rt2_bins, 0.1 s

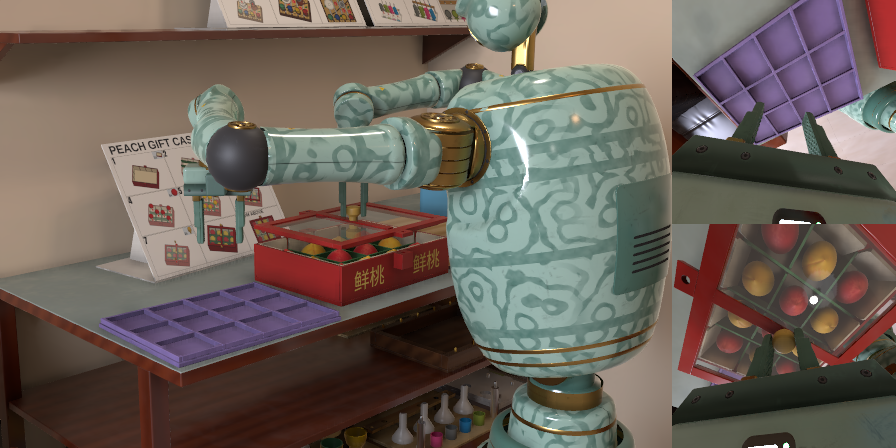R 492 17 138, -1 -1 -100, -70 -71 1, 29. L 444 390 157, 0 -1 -100, -70 -72 1, 54. Base. Camera -762 1310 523, 69 -69 -22, -70 -71 0

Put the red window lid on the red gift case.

0 128 128 128 128 128 128 220 128 128 128 128 128 128 129 128 128 128
